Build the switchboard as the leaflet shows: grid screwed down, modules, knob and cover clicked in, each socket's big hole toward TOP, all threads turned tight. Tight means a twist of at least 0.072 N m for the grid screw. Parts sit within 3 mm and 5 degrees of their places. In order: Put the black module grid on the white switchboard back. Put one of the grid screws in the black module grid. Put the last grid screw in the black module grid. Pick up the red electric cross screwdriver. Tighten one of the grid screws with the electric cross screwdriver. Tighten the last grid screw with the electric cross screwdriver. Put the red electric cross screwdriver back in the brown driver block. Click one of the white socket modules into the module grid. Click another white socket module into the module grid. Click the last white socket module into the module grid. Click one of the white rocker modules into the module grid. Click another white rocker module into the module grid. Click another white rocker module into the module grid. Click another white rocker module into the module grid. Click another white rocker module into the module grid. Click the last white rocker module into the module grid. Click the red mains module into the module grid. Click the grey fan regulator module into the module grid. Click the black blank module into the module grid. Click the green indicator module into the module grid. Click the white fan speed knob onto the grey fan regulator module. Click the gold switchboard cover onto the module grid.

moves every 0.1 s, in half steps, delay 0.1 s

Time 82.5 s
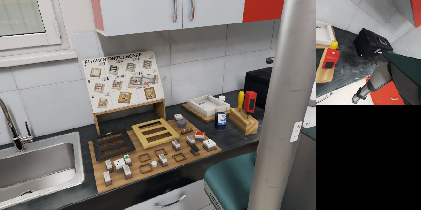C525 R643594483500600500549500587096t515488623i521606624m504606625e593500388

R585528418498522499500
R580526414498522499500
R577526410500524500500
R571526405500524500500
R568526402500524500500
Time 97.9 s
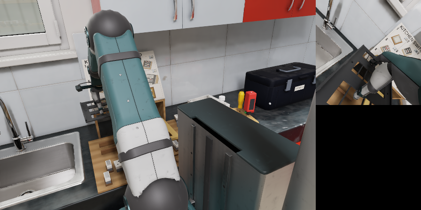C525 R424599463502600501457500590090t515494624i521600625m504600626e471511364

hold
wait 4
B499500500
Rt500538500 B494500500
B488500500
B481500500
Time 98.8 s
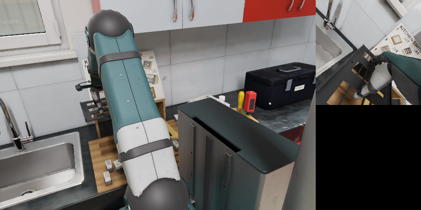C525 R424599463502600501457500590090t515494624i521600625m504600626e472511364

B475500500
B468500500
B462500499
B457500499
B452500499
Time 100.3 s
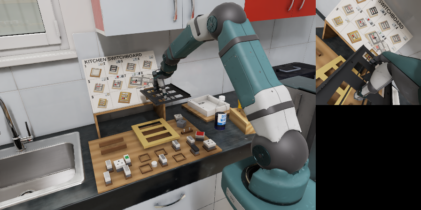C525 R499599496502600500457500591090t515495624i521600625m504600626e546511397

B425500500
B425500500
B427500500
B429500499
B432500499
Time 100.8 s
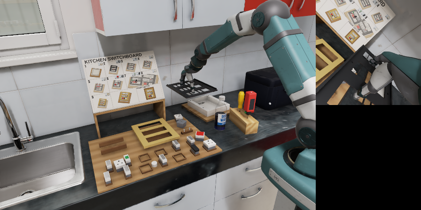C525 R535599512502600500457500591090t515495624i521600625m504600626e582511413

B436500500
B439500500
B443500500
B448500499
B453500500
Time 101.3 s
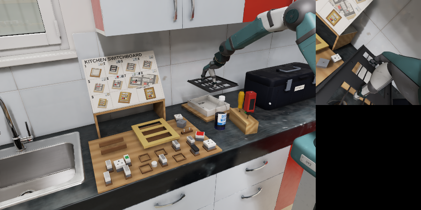C525 R566599526502600500458500591090t515495624i521600625m504600626e613511427

B458500500
B463500500
B470500499
B476500500
B483500500
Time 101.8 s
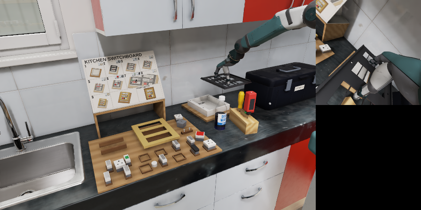C525 R586599535502600500458500591090t515495624i521600625m504600626e632511435

B489500500
hold
hold
hold
hold
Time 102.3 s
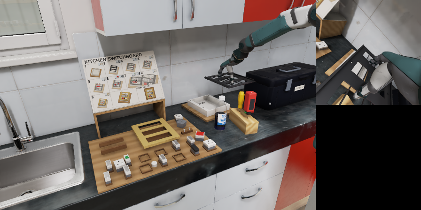C525 R590599537502600500458500591090t515495624i521600625m504600626e637511437

hold
Rt503537500
hold
hold
hold
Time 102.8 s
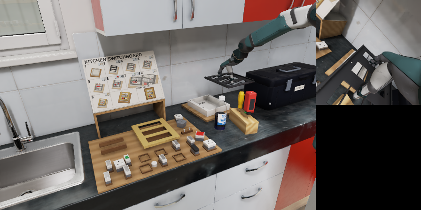C525 R590599537502600500458500591090t516494624i521600625m504600626e637511437

R491508521
R481520543
R473540563
R469554576498500499500
R468564582
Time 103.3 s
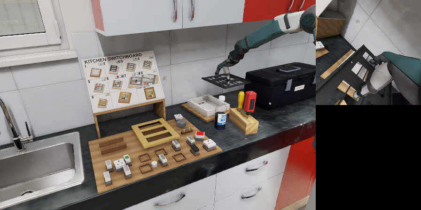C525 R587603544502600500458501591090t516494624i521600625m504600626e634518444

R468570582t500537500
R467572579
R469568573
R476554558
R484538539
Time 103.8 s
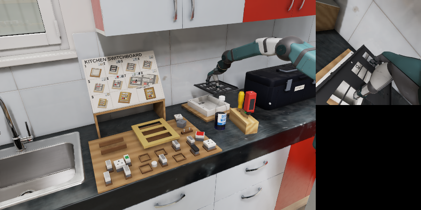C525 R578621565503600498458503591090t516494624i521600625m504600626e626547462

R493518522
R497506508
R501500503500500500500
R500498500
hold
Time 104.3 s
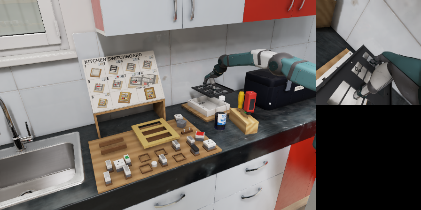C525 R576626570503600499458502591090t516494624i521599625m504600626e625561466

hold
hold
R494518498501498498500
R486540496501496498500
R477564492501494498500
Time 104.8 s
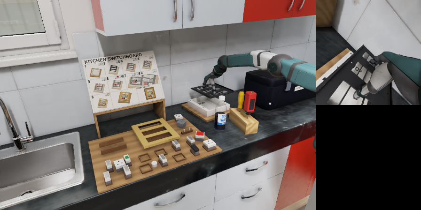C525 R575629570503600499457502590090t516494624i521599625m504600626e625562466

R474572492503494499500
R480566494
R488554497500498500500
R494540498
R498530499
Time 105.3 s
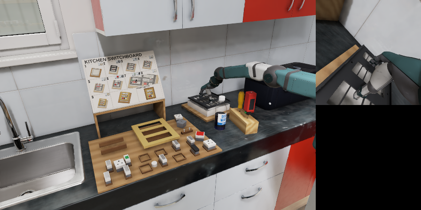C525 R570645569504600500454502589090t516494624i521599625m504600626e622574466

R500514500
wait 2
Rt500528501i500481502m500491500
Rt500509501i500494501m500497500
Rt500499500i500501500m500501500
Rt500497500i500503500m500503500
Rt500496499i500504499m500505500
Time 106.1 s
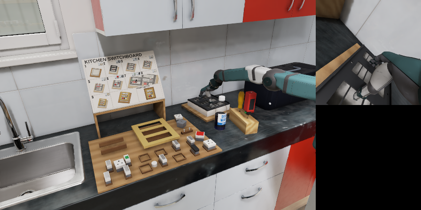C525 R570648569503600500454501589093t515492624i521600625m504600625e622578466

Rt500496499i500505499m500506500
R501502498m500504500
Rt500499500i500502500
hold
hold
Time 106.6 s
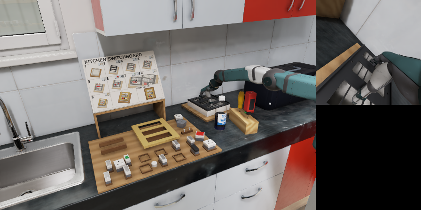C525 R570648569504600500454502589096t515487623i521607624m504607626e622578466

R500496500
R500484500
R500470500
R500462500
R500466500
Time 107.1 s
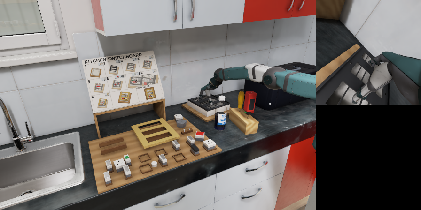C525 R570645569504600500454502589096t515488623i521604625m504607626e622575466

R500480500
hold
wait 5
Rm500499500
Ri498502499m500482499
Ri496502499m500456487
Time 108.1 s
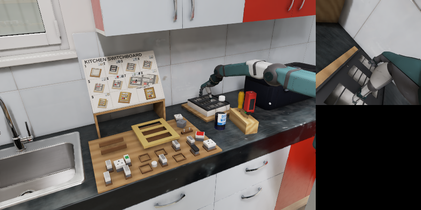C525 R570641569504600500454502589096t515488623i521604625m504606626e622572466

Ri495502499m502443463
Ri496502499m502459455
Rm502481467
hold
Rm500498493
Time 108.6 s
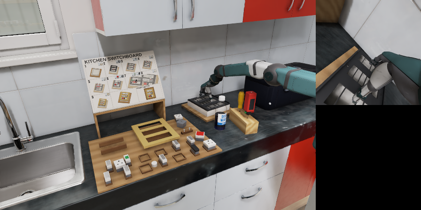C525 R570641569504600500454502589072t515488623i516606624m506545582e622572466

Rm500499495
R493496488500498500500t500511501i500489502
R483492472500496500500
R467486448502494501500t500513501i500487501
R456484425502490501500t500510497i500489493
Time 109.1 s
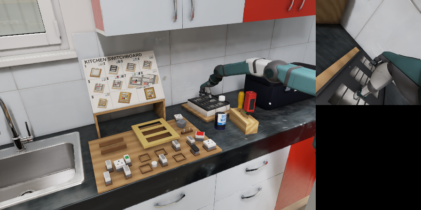C525 R568640566504600500452502588059t515496624i515597626m506543575e621566465

R448480411499488502500t500511490i500489489
R444480406499488502500t501513483i501489483
R444480406499488502500i501490488
R443480405497488501500t501510491i501490493
R442480407497486501500t501511496i501490498
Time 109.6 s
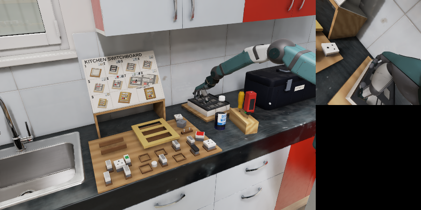C525 R556635544502600501444500583031t516515610i516578610m506543575e616543455

R440480406497486501500i501488500
R441480404499486502500t501510499i501495500
R441480404499486502500i500495500
R443480405499484502500i500497500
R444480411499486502500t499496500i500497499m500500499
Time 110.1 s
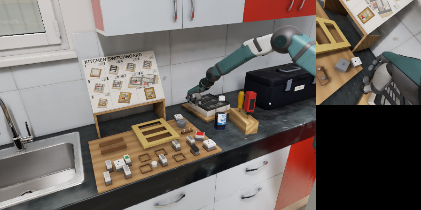C525 R541630519501600501434500575011t518528606i518566608m506543575e611531443

R452484420497488501500t500503497i502490495m500500498
R463488440498490499500t500501500i501498499m500501500
R475492462t501509497i502492497m500500499
R488496482500498500500t500500502i499505503m500500501
Rt500499501i499504502m500500501
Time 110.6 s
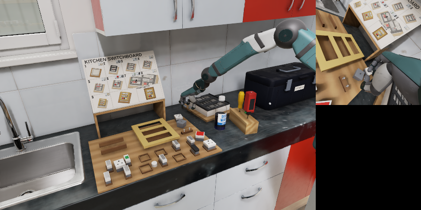C525 R530626502500600500426500568005t518532605i519559606m506544573e609526435

R498500499500500500500
hold
hold
hold
hold
R498518496
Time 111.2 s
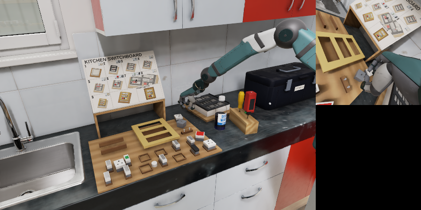C525 R530626501500600500426500568007t518531606i518563608m506544574e608526434

R494538491500498500500
R489560488
R487574487500496500500
R485582486500496500500
R484584485500496500500
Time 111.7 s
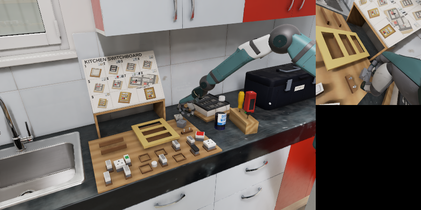C525 R528637499500600500425500566007t518531606i518563608m506544574e604531436

R489572488
R493560493
R498544496
R498534499
R500518500
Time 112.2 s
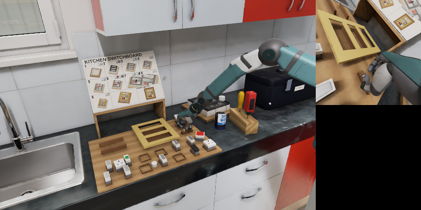C525 R525655497500600500424501565007t518531606i518563608m506544574e599542439

hold
hold
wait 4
Rt500505500i500495500
hold
Ri500495500
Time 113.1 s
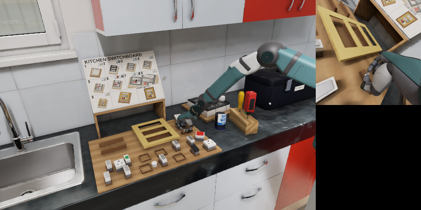C525 R525657497500600500424500565006t518532606i518562608m506544574e598544440

Ri501495500
Rt500501500i501495500
Rt500497500i500499500
Rt500498499i500500499m500500499
Rm500500497
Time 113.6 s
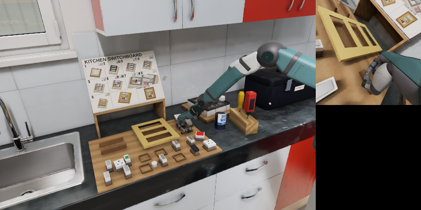C525 R525657497500600500424500565000t518535607i519556609m506543574e598544440

Rt500502499i500498499
Rt500502500
R500496500m500500498
R500488500
R500472500
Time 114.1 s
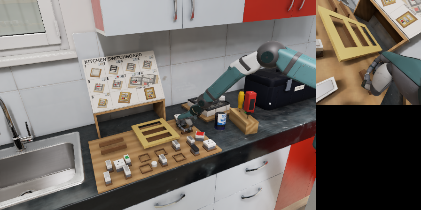C525 R525657497500600500424500565000t517534606i519555608m506544571e598544440

R500452500
R503434507
R508424517500502500500
R517434543500508500500
R533458574500512500500
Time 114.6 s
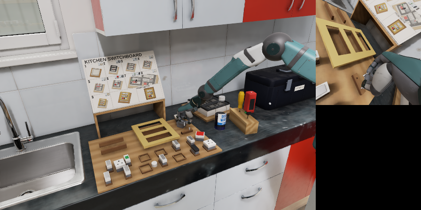C525 R526644498500600500424500565000t517534606i519555608m506544570e602536437

R543478595498516499500
R549486604498518499500
R552486603500518500500
R558486601502516501500
R562484598502516501500
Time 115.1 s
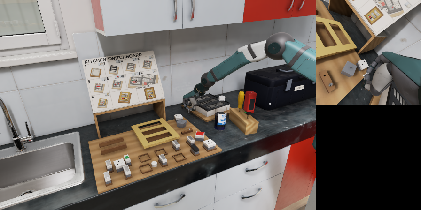C525 R536637521500600499434501575000t517534606i519555608m506544570e608538446

R566486596500516500500
R570484594500516500500
R576484588500516500500
R581484584502516501500
R585484582502516501500
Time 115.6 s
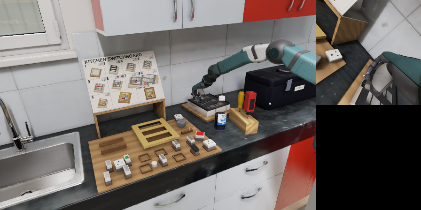C525 R553633546500600499446501584000t517534606i519555608m506544570e616545455

R588484577500516500500
R590484574500516500500
R591484569502516501500
R591482565502516501500
R581486555500514500500
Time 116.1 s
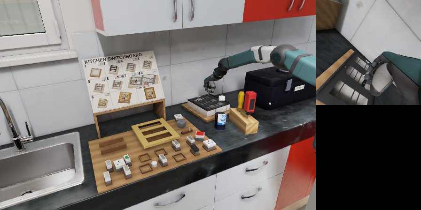C525 R576629566500600500460500592000t517534606i519555608m506544570e625552463

R561488542500510500500
R538494525500506500500
hold
R505500503
R502500501
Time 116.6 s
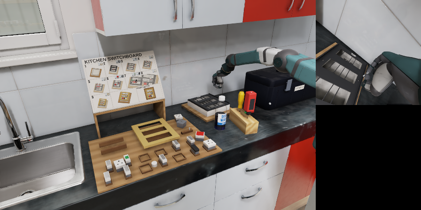C525 R589626575500600499468501595000t517534606i519555608m506544570e631558467

hold
hold
hold
hold
R483498493502498501500
R461498486502496501500
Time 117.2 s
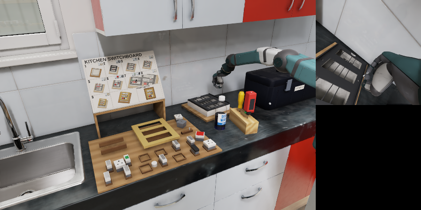C525 R589626576500600500468500595000t517534606i519555608m506544570e631558467

R437500475501494503500
R422502470501492503500
R418500468501492503500
R422500470499492504500
R434500476501494503500
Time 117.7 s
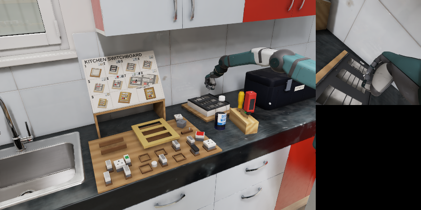C525 R573626570498600500462499592000t517534606i519555608m506544570e624557465

R453500484501496503500
R476500489
hold
hold
hold
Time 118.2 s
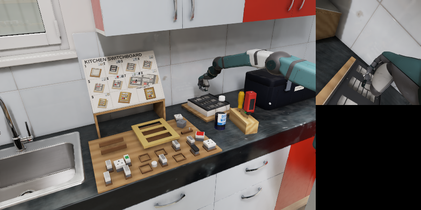C525 R563626566496600500459498591000t517534606i519555608m506544570e620559463

hold
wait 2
R492518497500498500500
R484540492
R476562489500496500500
R474570488
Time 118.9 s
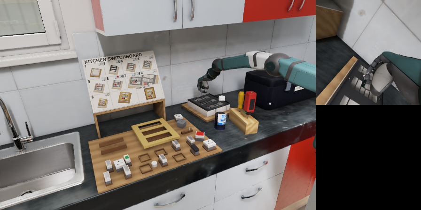C525 R562630565496600500458498591000t517534606i519555608m506544570e619561463

R481566490500498500500
R490550493
R495526497500500500500
R498508499
hold
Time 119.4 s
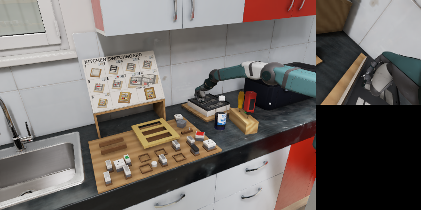C525 R558644563496600500457498590000t517534606i519555608m506544570e617570463

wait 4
R500502500
R500504500498500499500
R500506500
R500506500
hold
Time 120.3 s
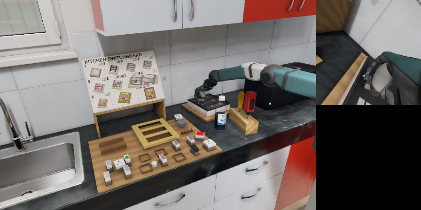C525 R558645563496600499457499590000t517534606i519555608m506544570e617572464

R501502498
hold
hold
R500502500
R500504500
